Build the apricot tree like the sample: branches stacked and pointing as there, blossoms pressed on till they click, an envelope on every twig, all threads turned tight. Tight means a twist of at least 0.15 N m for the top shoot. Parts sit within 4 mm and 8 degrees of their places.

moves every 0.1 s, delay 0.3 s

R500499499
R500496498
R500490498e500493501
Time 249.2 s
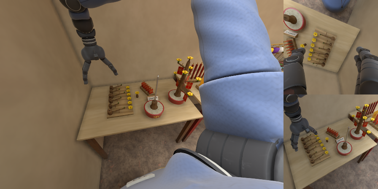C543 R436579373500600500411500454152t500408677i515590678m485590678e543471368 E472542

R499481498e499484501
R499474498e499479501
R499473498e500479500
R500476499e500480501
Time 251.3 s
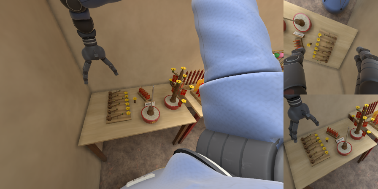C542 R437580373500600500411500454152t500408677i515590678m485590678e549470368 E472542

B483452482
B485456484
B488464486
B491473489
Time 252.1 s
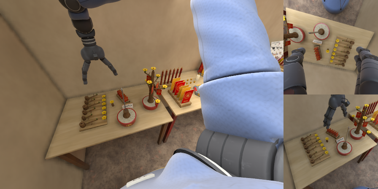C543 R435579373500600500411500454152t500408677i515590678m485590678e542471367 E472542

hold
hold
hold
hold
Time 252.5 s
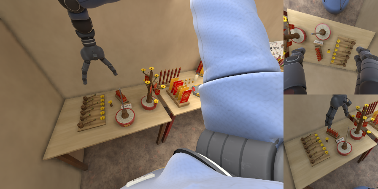C542 R436580373500600500411500454152t500408677i515590678m485590678e544471368 E472542

hold
hold
hold
E501500
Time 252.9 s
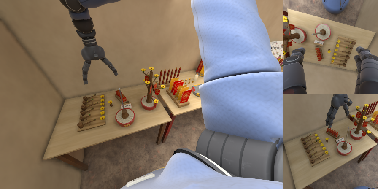C543 R436579373500600500411500454152t500408677i515590678m485590678e543471367 E472542

E516499
E545498
E577497
E598496
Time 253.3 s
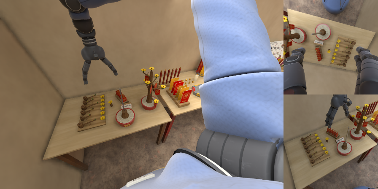C543 R436579373500600500411500454152t500408677i515590678m485590678e544471367 E472542

E600496
E581497
hold
hold
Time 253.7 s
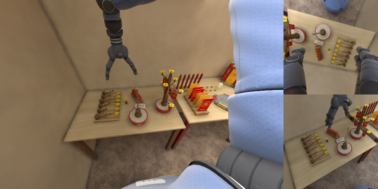C542 R484580385500600500401500483152t500408677i515590678m485590678e585471347 E490542

hold
hold
hold
hold
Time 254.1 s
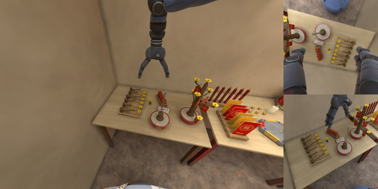C541 R519580384500600500400500505152t500408677i515590678m485590678e609471325 E503541

hold
R508521490504503499500t500506500i500494500m500494500
R517543481507506497500t500512500i500488500m500488500e523519503
R523554476509507497500t500511500i500489500m500489500e525522503
R521551477509506497500t500509499i500490499m500490499e521521504
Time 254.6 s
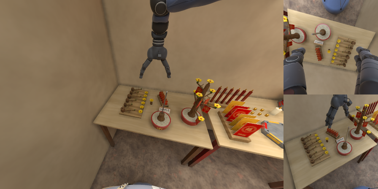C541 R521583383501600502400501507152t500410677i515589678m485589678e612472325 E503541

R520552477509506497500t500507499i500489499m500489499e518523507
R518553478510506498500t500506500i500489500m500489500e512525510
R515553480510506498500t500506500i500488500m500488500e508526514
R512555482509507498500t500507500i500488500m500488500e500529520
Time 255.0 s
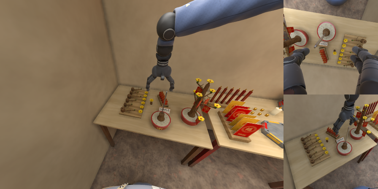C541 R531606374506599515402503517126t500424677i515573678m485573678e619481327 E503541

R508557485509507498500t500508500i500488500m500488500e490532526
R504558488510506498500t500508500i500488500m500488500e482536531
R501560489510506499500t500509500i500488500m500488500e476538533
R500555490509506499500t500509500i500488500m500488500
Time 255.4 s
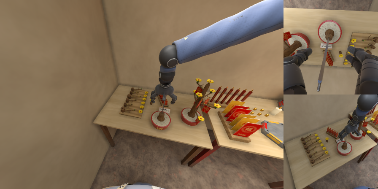C541 R536630368510596527404503527103t500432677i515558678m485558678e618492335 E503541

R499534493506503499500t500510500i500490500m500490500
R499511497t500510500i500495500m500495500
R500499499501500500500t500510500i500497500m500497500
Rt500512500i500498500m500498500
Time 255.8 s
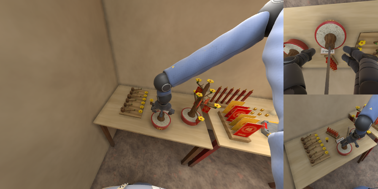C541 R537652364514592538406500534078t500443677i515544678m485544678e608506347 E503541

Rt500505499i500494499m500494499
R498499500t500503500i500499500m500499500
Rt500506499i500496499m500496499
Rt500503500i500502500m500502500
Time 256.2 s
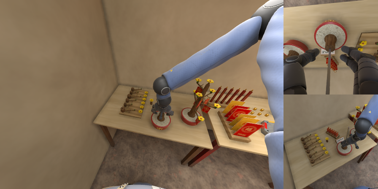C541 R537652364514591538406500534062t500456677i515540678m485540678e608507347 E503541

hold
Ri500502501m500502501
hold
hold
hold
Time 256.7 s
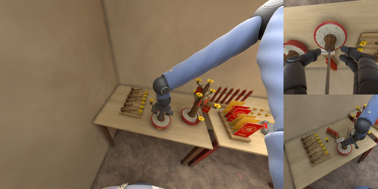C541 R537652364514591538406500534059t500459676i515540678m485540678e607507347 E503541

hold
hold
hold
R499498498
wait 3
R501508503
R504518506
R506523508
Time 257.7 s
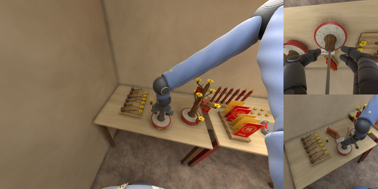C541 R537652364514591538406500534059t500459676i515540678m485540678e607507347 E503541

R506522508
R504519508e506517503
R502517507e505517503
R501515507e512526502
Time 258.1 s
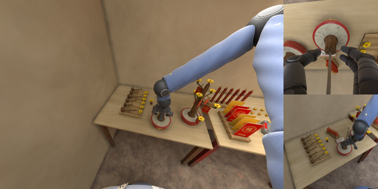C541 R540661367514591538406500535059t500459676i515540678m485540678e610515349 E503541

R502514507e518535501
R502508504e515524499
Re508511499
hold
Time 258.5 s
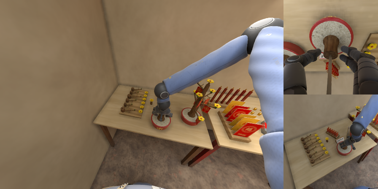C541 R541668371514591538406500534059t500459676i515540678m485540678e613524351 E503541

hold
hold
hold
Rt500508501i500491500m500491500
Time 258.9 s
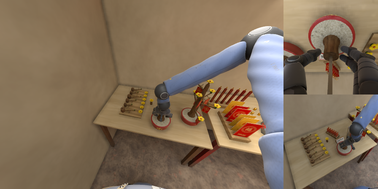C541 R541669371514591538406500534059t500459676i515540678m485540678e615527351 E503541

R499500500t500511501i500488500m500488500
Rt500512500i500488500m500488500
Rt500509500i500492500m500487500
Rt500506498i500495499m500498499
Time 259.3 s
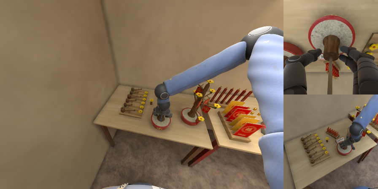C541 R541669371514591538406500534046t500465677i515533678m485533678e615527351 E503541

Rt500516494i500488496m500491496
R500500499t500526490i500480493m500484493
Rt500528490i500479493m500482494
Ri500477493m500481494
Rt500527490
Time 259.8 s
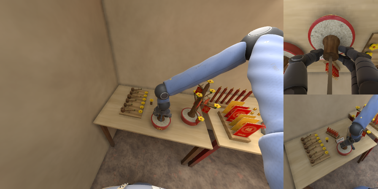C541 R541669372514591538406500534040t500468677i515532678m485529678e615527351 E503541

hold
hold
R499497499
R499495499
R499494499
R499493499
R499492499
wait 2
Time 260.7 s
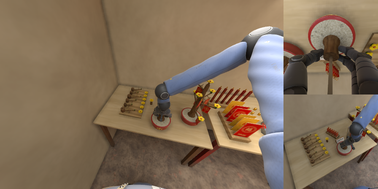C541 R541669371514591538406500535039t500469677i515532678m485529678e615527350 E503541

R497492499500502499500
R495493499500505499500
R492493499501509499500
R490493499501513500500
R488493500500516500500
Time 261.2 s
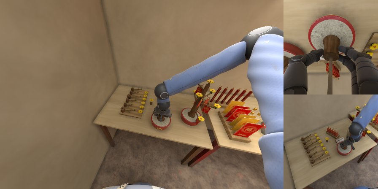C541 R541669371515592537407500538039t500468677i515531678m485528678e613527351 E503541

R488493501500517499500
R488494500501518499500
R488494500501518499500
R488493500501517499500
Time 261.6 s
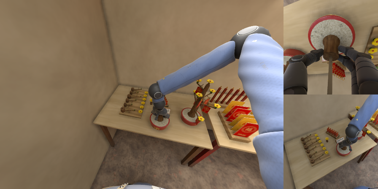C541 R537669371523592533417500556039t500468677i515531678m485528678e603527355 E503541

R488494500500517499500
R490494501500516500500
R492494500500512500500
R494494500501508499500
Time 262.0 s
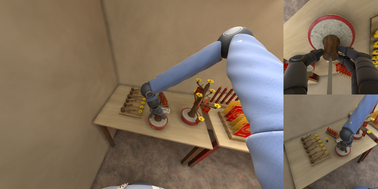C541 R533669371531591527433500574039t500468677i515531678m485527678e593528359 E503541

hold
hold
R498494500500501500500
hold
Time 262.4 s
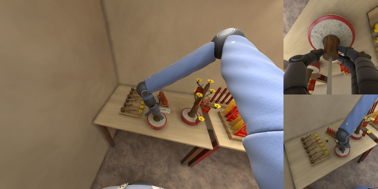C541 R532669371534591524442500582039t500468677i515530678m485527678e589529360 E503541

R499498499500500500500t500515495i500489497m500491497
R498498499t500501500i500499500m500500501e495495500
Rt500499500i500501500m500501500e490488500
R497499499t500498500i500503500m500503500e489487499
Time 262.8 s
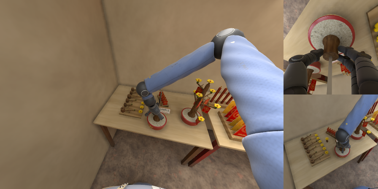C541 R532669371533591524442500582039t500467677i515531678m485527678e589529360 E503541

R499501499t500498500i500504500m500504500e491490499
Rt500494500i500508500m500510500
Rt500492499i500507500m500510500
Rt500495499
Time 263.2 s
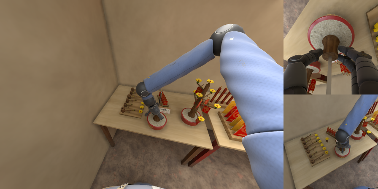C541 R531669372534591524442500582046t500463677i515533679m485530678e585524360 E503541

Rt500499500
Rt500501500
R498498499e495492499
R499497499e493491499
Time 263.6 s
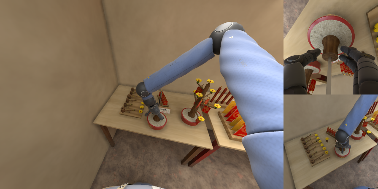C541 R532669372533591524442500582060t500457677i515540679m485540678e585524360 E503541

hold
hold
hold
hold
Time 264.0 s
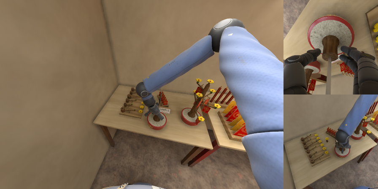C541 R532669372534591524442500582060t500458677i515540679m485540678e583521360 E503541

hold
R493487495
R488475492e493482496
R486467491e482462491
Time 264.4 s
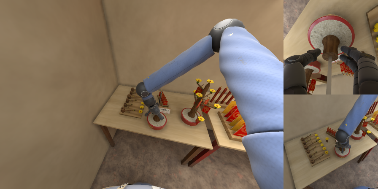C541 R532669372534591524442500582060t500458677i515540679m485540678e583521360 E503541

R488465491e481457488
R490458493e492460486
R494457495e503468486
R497471498
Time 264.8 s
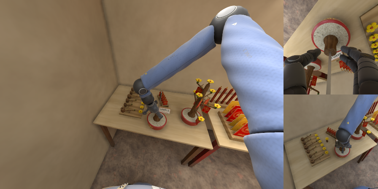C541 R527657368533591524442500582060t500458677i515540679m485540678e577507356 E503541

hold
hold
R498499499
hold
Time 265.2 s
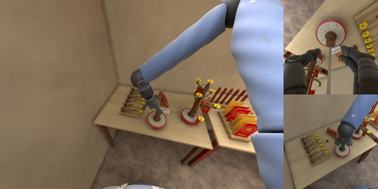C541 R525646368533591524442500582060t500458677i515540679m485540678e578498353 E503541

hold
hold
hold
hold
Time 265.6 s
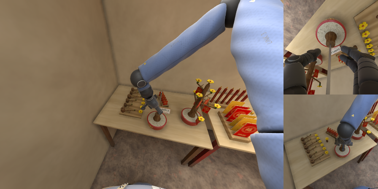C541 R525646367533591524442500582060t500458677i515540679m485540678e578498352 E503541

B500503498
B499514493
B497528485
B496542478
R496497498 B495552473
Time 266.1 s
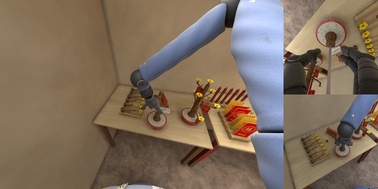C541 R525646367533591523442500582060t500458677i515540679m485540678e576498352 E503541

B495558470
B495559469
R502500500500501500500 B495558470
B495551473
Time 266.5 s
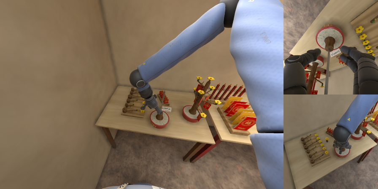C541 R525645367534591524442500582060t500458677i515540679m485540678e577498353 E503541

B496540479
B497527486
hold
hold
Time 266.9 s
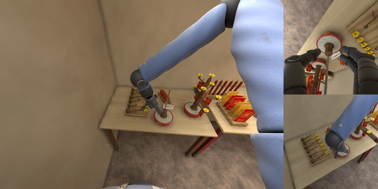C541 R526646367534591523443500582060t500458677i515540679m485540678e579498353 E503541

hold
hold
hold
hold
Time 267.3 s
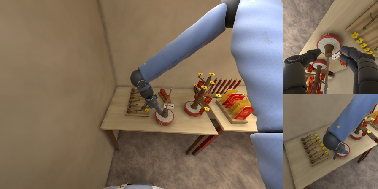C541 R526646367534591523443500582060t500458677i515540679m485540678e578498352 E503541

hold
hold
hold
hold
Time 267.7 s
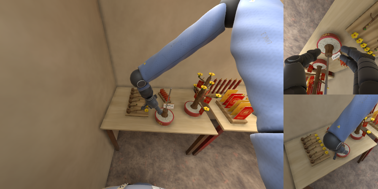C541 R525646367534591523443500582060t500458677i515540679m485540678e578498352 E503541

hold
R499501499
R499507499e502511501
R499516499e502519501
R499523499e501525501
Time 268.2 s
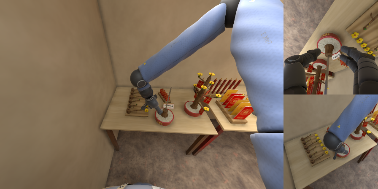C541 R525646367534591523443500582060t500458677i515540679m485540678e578498352 E503541

R499525500e501527502
R499522499e501525501
R499519499e502522500
R499514499e503518498
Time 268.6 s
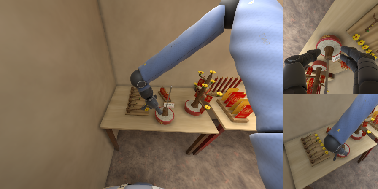C541 R525647367534591523443500582060t500458677i515540679m485540678e578501353 E503541

R499507499e503512498
hold
hold
hold
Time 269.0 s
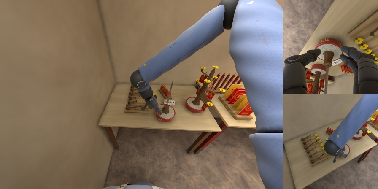C541 R525646367534591523443500582060t500458677i515540679m485540678e578498352 E503541

hold
R486502519t500503500i500498500m500498500
R472504538t500505499i500496499m500496499
R464506547500499500500t500502500i500498500m500498500e471513510
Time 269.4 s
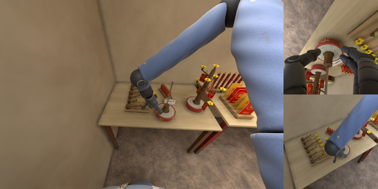C541 R525645367534591523443500582060t500458677i515540679m485540678e578498352 E503541

R465505547i500499500e470512509
R466505546e470515509
R466505546501499500500e469517508
R466505547e467517507
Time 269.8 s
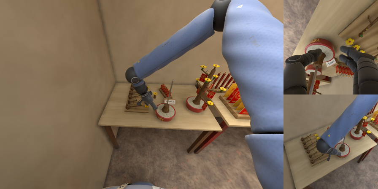C541 R514648383534591523443501582054t500461676i515538678m485538678e567503356 E503541

R466505547e466519507
R465505548e464520506
R465505546e463521505
R465505547502498500500e461523504
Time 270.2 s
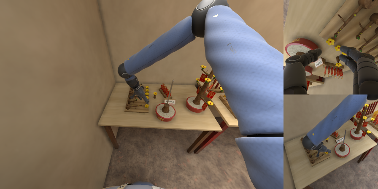C541 R501650403534591523442501582055t500460677i515538678m485538678e553509359 E503541

R466505547e459524502
R466506547e456529501
R465505547e453530498
R465505547501499500500
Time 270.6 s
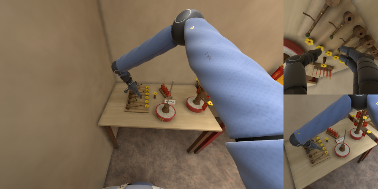C541 R486653423534591523441501581055t500460677i515538678m485538678e536518360 E503541

R467504543
R479502528502498500500
R492500510
hold
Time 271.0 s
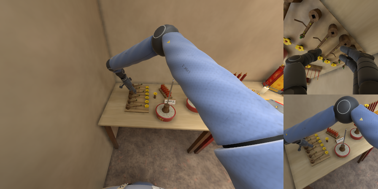C541 R473656442534591523441502581055t500460677i515538678m485538678e515532358 E503541

R501498498501500501500
R500500500
R498509501
R497518501e500527503
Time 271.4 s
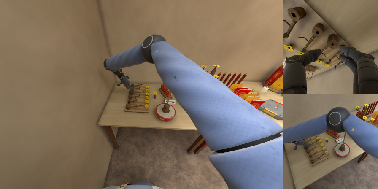C541 R469657447534591524440501580055t500460677i515538678m485538678e513534358 E503541

R498522500501500501500
R500521500
R500518500
R499515499
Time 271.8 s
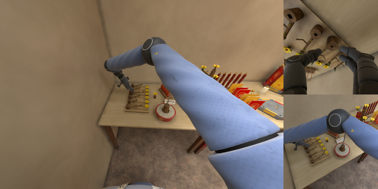C541 R468662448533591525440500580055t500460677i515538678m485538678e514541359 E503541

R499508499
R500502499
hold
hold
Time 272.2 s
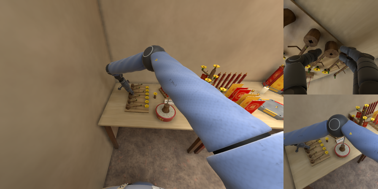C541 R468670448532591525440499580055t500460677i515538678m485538678e513546359 E503541

hold
hold
hold
R501499499
hold
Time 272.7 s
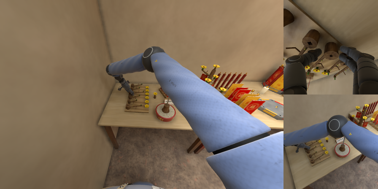C541 R468670448532591525440499580055t500460677i515538678m485538678e513546360 E503541

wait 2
R500500499t500509500i500491500m500491500
Rt500502500i500498500m500498500
R500500499t500507499i500495499m500495499
Rt500506500i500495500m500495500
Rt500505500
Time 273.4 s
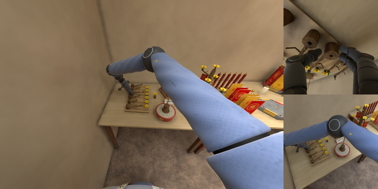C541 R468670448532591525440499580047t500465677i515534678m485534678e513546360 E503541

Rt500504500i500495500m500496500
Rt500503499i500498499m500499499
Rt500509497i500494498m500495498
R500496499t500514496i500490497m500491498
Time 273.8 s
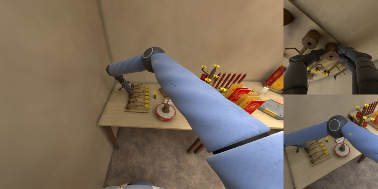C541 R468671448532591525440499580038t500469677i515530678m485529678e513546360 E503541

R500483499500499500500t500512496m500492498
R502468497499497500500t500509498i500492498m500494499
R509460492497493500500t500509497i500491497m500493498e519466501
R517459486494487501500e533459503
R526458480491479501500t500511497i500490498m500492498e551451502
